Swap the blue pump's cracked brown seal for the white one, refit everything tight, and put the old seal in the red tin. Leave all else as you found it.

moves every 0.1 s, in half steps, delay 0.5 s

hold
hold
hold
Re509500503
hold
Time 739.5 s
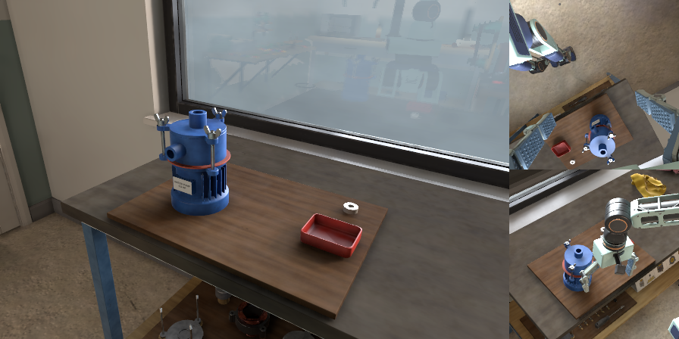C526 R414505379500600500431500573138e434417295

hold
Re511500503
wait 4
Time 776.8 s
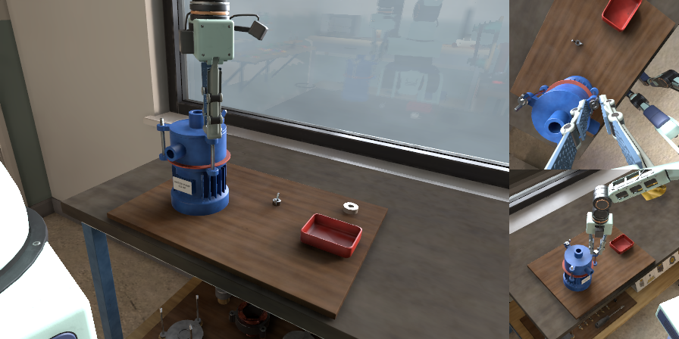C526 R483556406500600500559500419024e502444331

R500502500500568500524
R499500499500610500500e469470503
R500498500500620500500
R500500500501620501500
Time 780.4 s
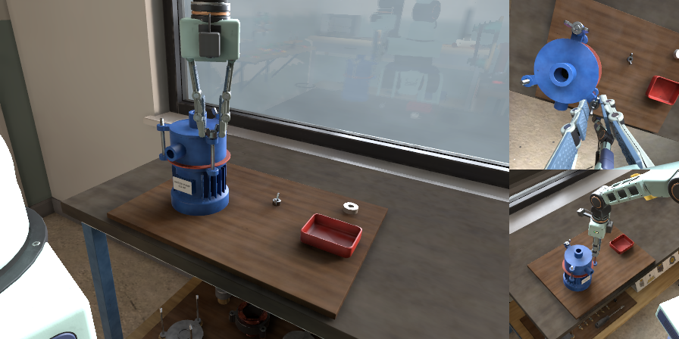C526 R484556406500600500600500505024e458431342

R500500500500400500500
R500500500500384500500
R500500500501382499500
R500500500501382499500e534500488
R500500500500382500500
R500500500500384500500
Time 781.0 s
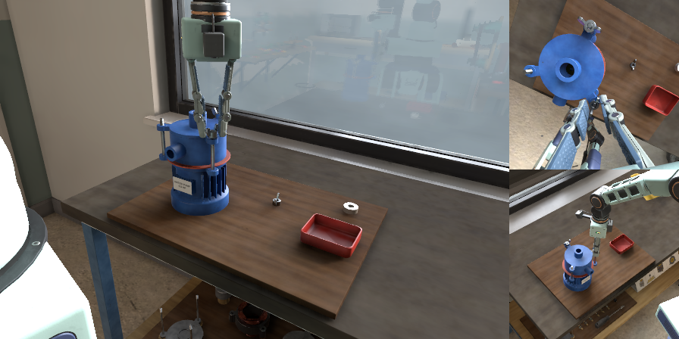C526 R483556406500600500586500551024e460431341

R500500500500382500500
R500500500499382499500
R500500500499382499500
R500500500500382500500
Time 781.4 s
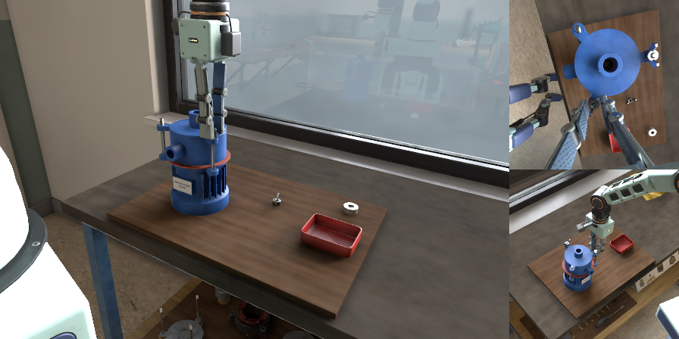C526 R483556406500600500525500597024e467430339

R500500500500380500500
R500500500500382500500e538510490
R500500500500382500500
R500500500500384500500
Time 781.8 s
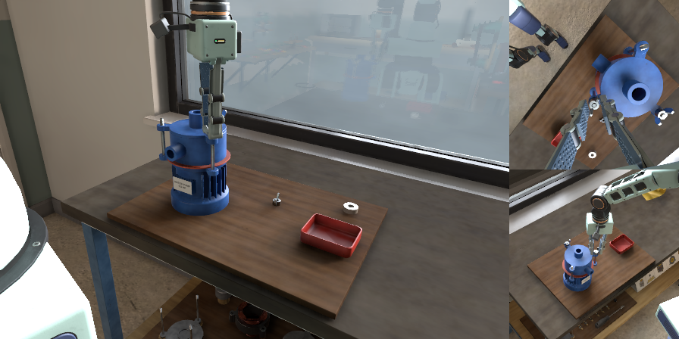C526 R483555406500600500432500573024e473431337

R500500500499384499500
R500500500499380499500
R500500500500380500500
R500500500500382500500e544518490
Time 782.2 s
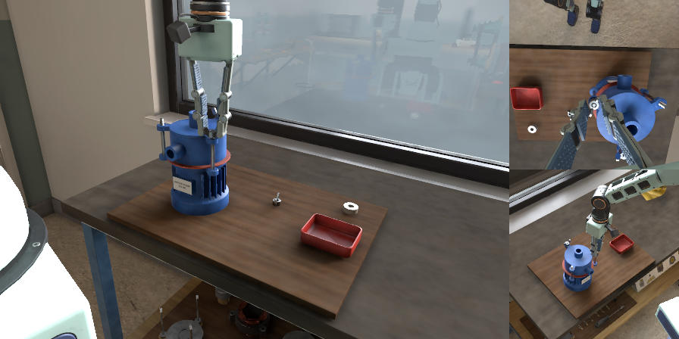C526 R483555406500600500400500503024e481433335

R500500500500382500500
R500500500500380500500
R500500500500382500500
R500500500500380500500
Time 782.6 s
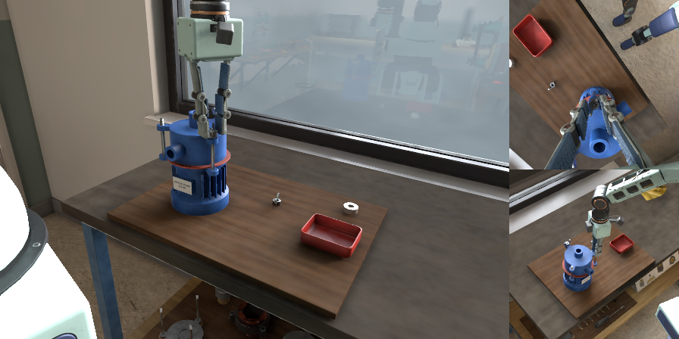C526 R483555406500600500435500424024e488436333

R500500500500380500500
R500502500500382500500e544534492
R500502500500384500500
R500500500500382500500
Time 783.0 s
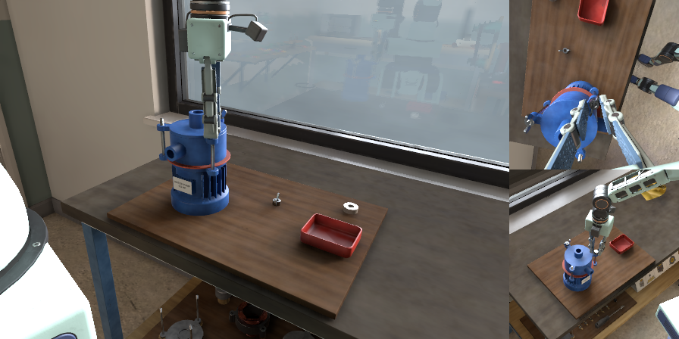C526 R483555406500600500530500405024e497440332

R500500500500398500500
R500500500500480500500
R500502500500570500523e483482503
R497500500500610500500
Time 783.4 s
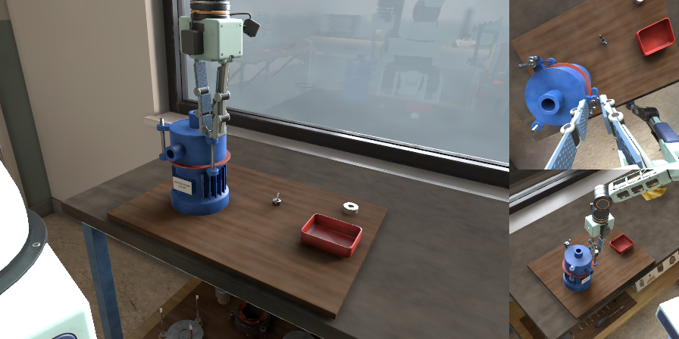C526 R483555406500600500588500453024e506447330

R500500500501618501500
R500500500501620501500
R500500500500620500500
R500500500499618501500
